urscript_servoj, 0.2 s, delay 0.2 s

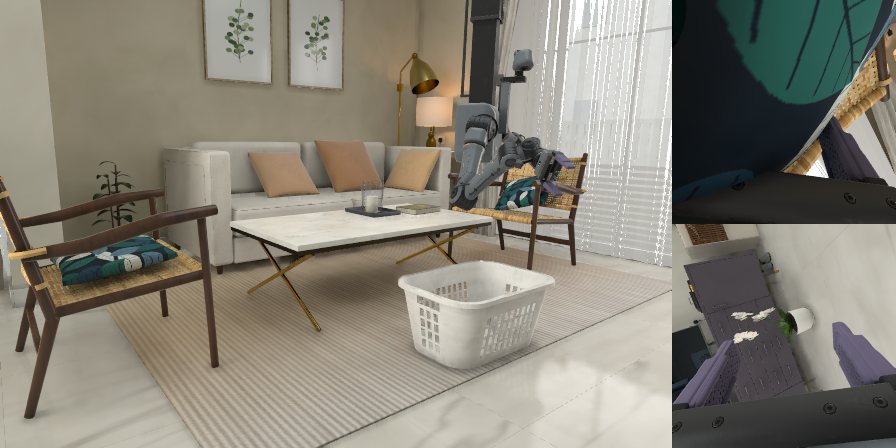R joints -7 29 52 120 -39 -70 -33, 397 -699 684, 55 -70 -46, -28 36 -89, 94. L joints 38 81 -82 62 -32 -71 122, 254 926 522, -17 98 -10, -73 -6 68, 76. Torso joints 18. Base. Camera 428 -2434 815, -44 88 -18, 89 45 1
servoj([-0.1158, 0.5103, 0.9103, 2.0892, -0.6782, -1.2203, -0.5830]) # right
rq_move(0) # right
servoj([0.6648, 1.4203, -1.4365, 1.0782, -0.5602, -1.2328, 2.1256]) # left
rq_move(50) # left
set_torso([0.018])
set_base([0.000, 0.000, 0.0000])

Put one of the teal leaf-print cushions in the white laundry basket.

servoj([-0.1181, 0.5098, 0.9095, 2.0909, -0.6765, -1.2210, -0.5826]) # right
servoj([0.7371, 1.7184, -1.2846, 1.4032, -0.8268, -1.0237, 2.3183]) # left
rq_move(72) # left
set_base([0.000, 0.000, 0.0003])
